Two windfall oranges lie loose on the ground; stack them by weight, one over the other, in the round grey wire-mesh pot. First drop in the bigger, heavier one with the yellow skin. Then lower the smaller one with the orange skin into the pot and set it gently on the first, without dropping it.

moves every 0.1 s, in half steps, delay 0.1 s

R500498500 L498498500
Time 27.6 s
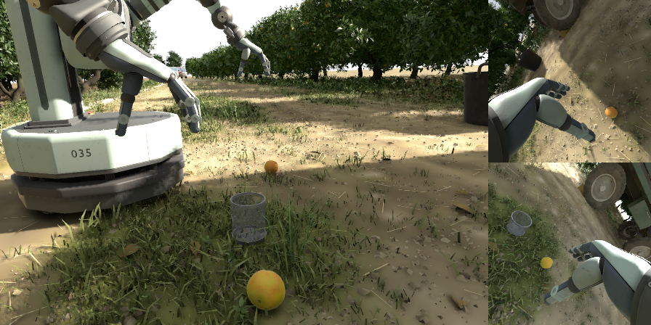C516 R473516359500600501597500523081t513490603i518589604m503590605r489590602e445425394 L512500525500600500403500477081t513510603i518411604m503411605r489410602e452413561

R500504500 L500504500
R498518502e500520498 L500518502e502520498
R498534502e500536498 L500536502e502536500
R500544502e500546498 L498546502e502546498
R500544500e500546498 L498544500e502546498
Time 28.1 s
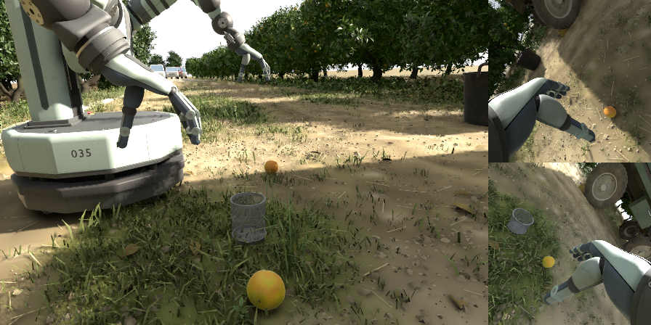C516 R473522359500600501597500523081t513490603i518589604m503590605r489590602e445429393 L512505525499600500403499477081t513510603i518411604m503411605r489410602e452417561

R498538500e500544500 L498540500e500542498
R498524500e500532502 L500524500e496532500
hold
hold
hold
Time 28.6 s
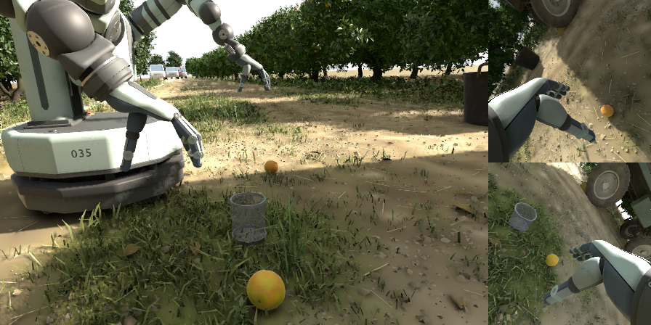C516 R473529359500600501597500523081t513490603i518589604m503590605r489590602e445437394 L512512525499600500403499477081t513510603i518411604m503411605r489410602e452426561

hold
hold
R516508501500508500500
R534520501500518500500
R550532500498526500500
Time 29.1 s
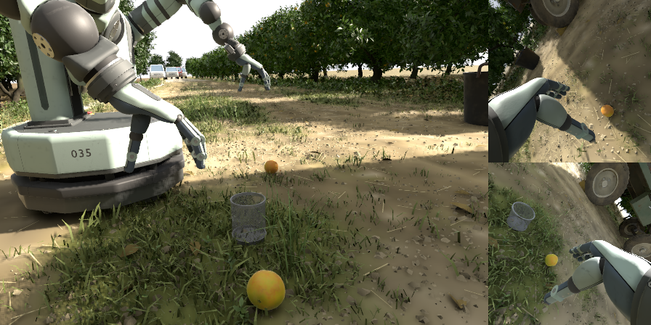C516 R474530359500600501598500521081t513490603i518589604m503590605r489590602e445437394 L512512525500600500403500477081t513510603i518411604m503411605r489410602e452425561

R560538500498532500500
R564542501500534500500
R562544501500534498500
R560546500498536498500
R558548500498536500500
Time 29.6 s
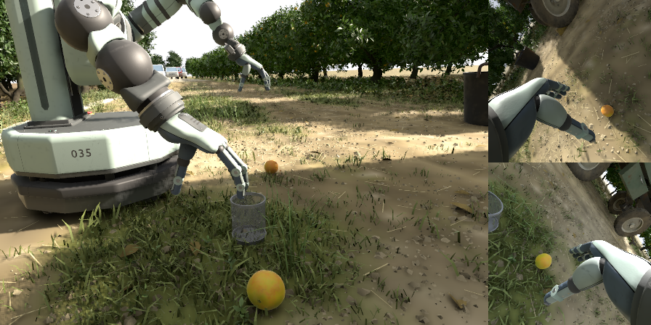C516 R491542359500600501599500490081t513490603i518589604m503590605r489590602e450440395 L512512525499600500403499477081t513510603i518411604m503411605r489410602e452425561

R556550500498534500500
R554554500498534500500
R550558502500534500500
R546560502500532500500
R534554501498530500500
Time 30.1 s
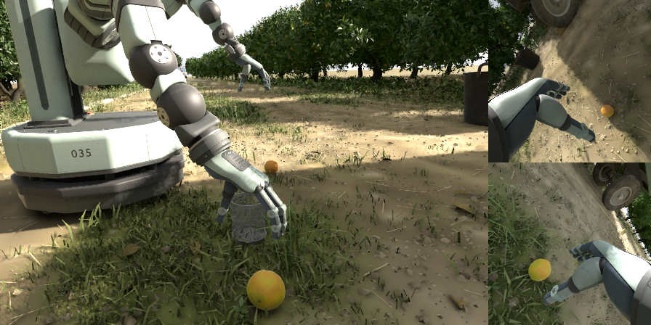C516 R505557359500600501591500459081t513490603i518589604m503590605r489590602e454449395 L512512525499600500403499477081t513510603i518411604m503411605r489410602e452425561

R524548501498526500500
R514536501500516498500
R506526500500508498500
R502514502
R502506502
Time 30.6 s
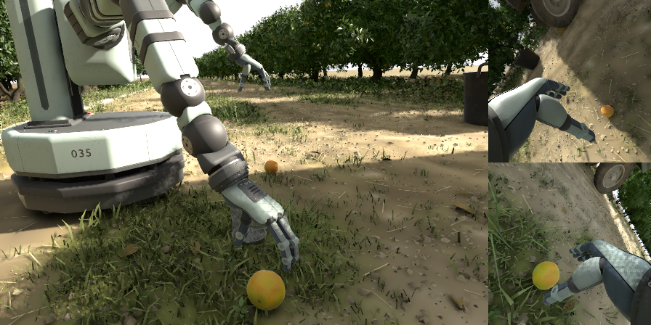C516 R509567359500600500583500445081t513490603i518589604m503590605r489590602e457460395 L512512525499600500403499477081t513510603i518411604m503411605r489410602e452425561

hold
R500498500
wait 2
R498498502
hold
R500512500t500503501i500497501m500497500r500497500
R500538498t500507501i500493501m500493500r500493500
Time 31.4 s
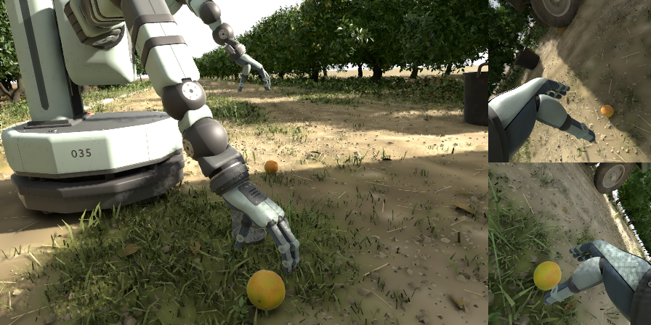C516 R510568359500600500584500445081t513490603i518589604m503590605r489590602e457461395 L512512525499600500403499477081t513510603i518411604m503411605r489410602e452425561

R498558498t500510501i500490501m500490500r500490500
R498560498t500511500i500489500m500489500r500489500
R500550500t500511500i500490500m500489500r500489500
R500538500500500500500t500511500i500490500m500488500r500489500
R500522500t500503500i500498500m500499500r500494500
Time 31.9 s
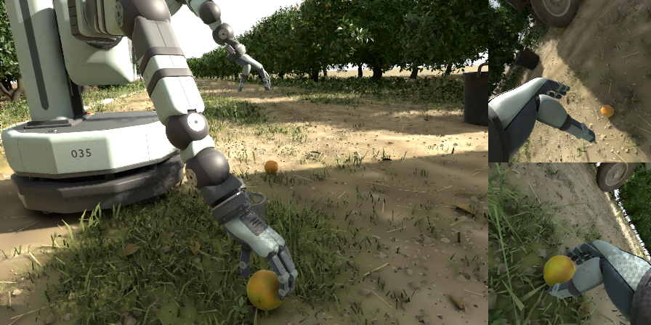C516 R510580359500600500584500445065t513501604i518577605m503579605r490578602e460475399 L512512525499600500403499477081t513510603i518411604m503411605r489410602e452425561

R500508502t500507500i500498500m500501500
R498502502t500512500i500496500m500500499
Rt500512500m500498500
Rt501512500i500492500m500495500r500499500
Rr500498500
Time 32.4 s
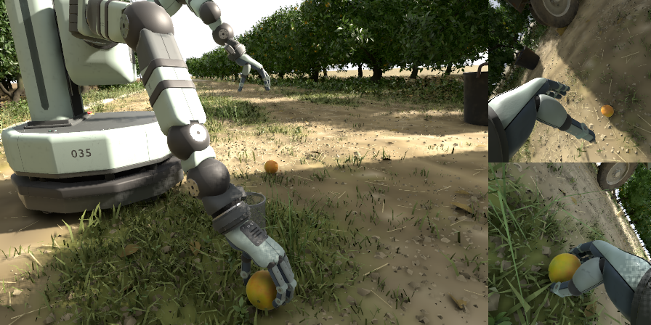C516 R509585359500600500583500445057t512506604i518574605m503575605r490571602e461478400 L512512525499600500403499477081t513510603i518411604m503411605r489410602e452425561

hold
Ri499492500r500498500
hold
hold
hold
hold
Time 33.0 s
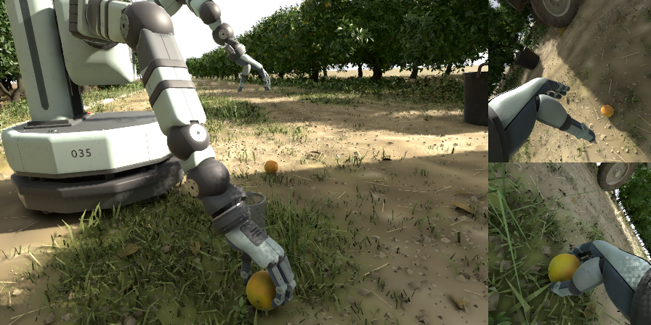C516 R509584359500600500583500445055t513506605i518573605m503574605r490569602e461478400 L512512525499600500403499477081t513510603i518411604m503411605r489410602e452425561

R500496500
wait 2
R500478502
R500458506
R499434516500496500500
R497422530500490500500t500512499e489416486 Le502504498
R496414552500486500500e496404498
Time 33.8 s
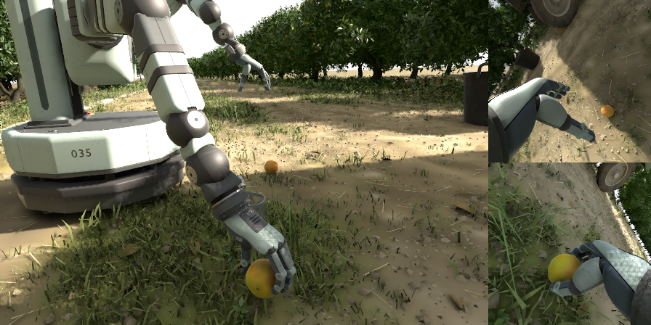C516 R510577360500600500584500446055t513506605i517573605m503574605r490569602e460470397 L512512525499600500403499476081t513510603i518411604m503411605r489410602e452425561

R495414568500486500500
R495422582500486500500
R494434592500486500500
R494446602500484500500
R492456606500484500500
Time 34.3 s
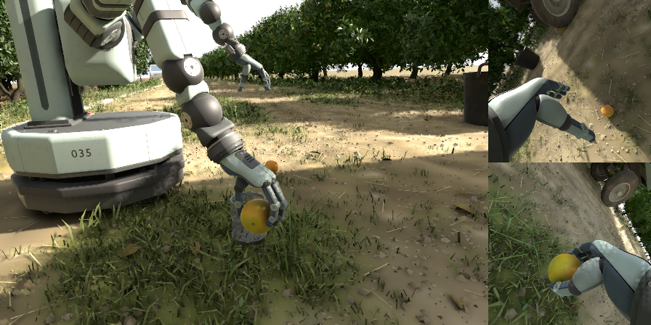C516 R508558379500600500590500457055t513506604i517573605m503574605r490569602e460445400 L512512525499600500403499477081t513510603i518411604m503411605r489410602e452426561

R492470608500484500500
R493480610500486500500
R492492600500488500500e517488525
R492500586500488500500
R495506562
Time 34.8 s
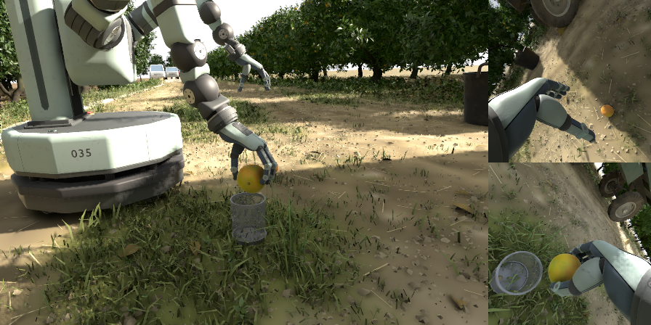C516 R506551406500600499595500469055t513506604i517573605m503574605r490569602e464435409 L512512525499600500403499477081t513510603i518411604m503411605r489410602e452426561

R498508542500496500500
R499506524502498500500
R500502512
R500500506t499511500
hold
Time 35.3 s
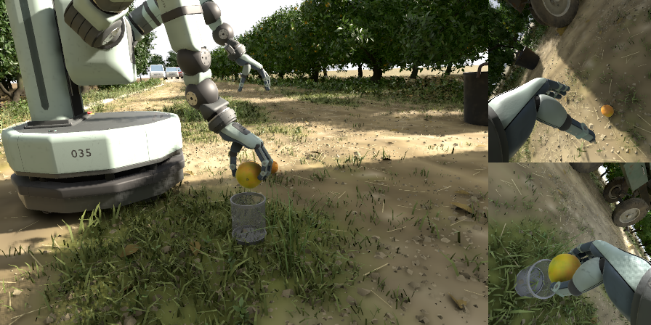C516 R505553416500600500596500473055t513506604i517573605m503574605r490569602e467437412 L512512525499600500403499477081t513510603i518411604m503411605r489410602e452425561

hold
hold
R494510500
R492524500
R492538498
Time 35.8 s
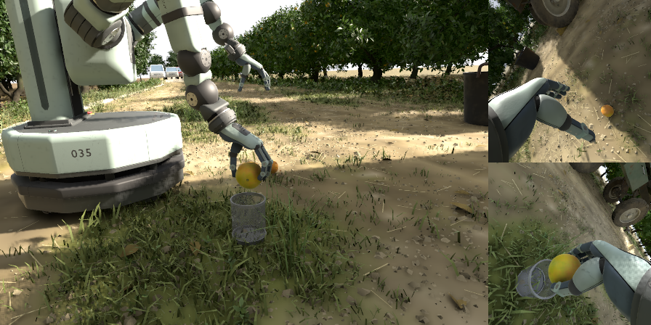C516 R505554417500600500596500473055t512506605i517573605m503574605r490569602e467438412 L512512525500600500403499477081t513510603i518411604m503411605r489410602e452425561

R496540500
R498536500
R500522500
R500510500
hold
